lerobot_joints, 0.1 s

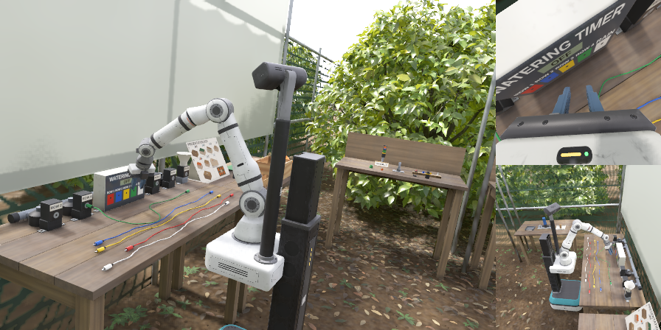R joints -13 22 106 -27 35 58, 633 73 110, 38 -18 -91, -42 -91 0, 30. Torso joints 437. Base. Camera -535 1355 620, 42 -88 -21, -89 -45 11
{"j1.pos": -13.0, "j2.pos": 22.4, "j3.pos": 106.1, "j4.pos": -27.5, "j5.pos": 34.5, "j6.pos": 58.4, "grip.pos": 27, "t1.pos": 437.5, "forward.pos": 0.0, "left.pos": 0.0, "turn_left.pos": 0.0}

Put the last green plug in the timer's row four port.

{"j1.pos": -8.2, "j2.pos": 22.3, "j3.pos": 106.4, "j4.pos": -30.4, "j5.pos": 37.1, "j6.pos": 67.5, "grip.pos": 27, "t1.pos": 437.5, "forward.pos": -0.1, "left.pos": 0.0, "turn_left.pos": 0.0}
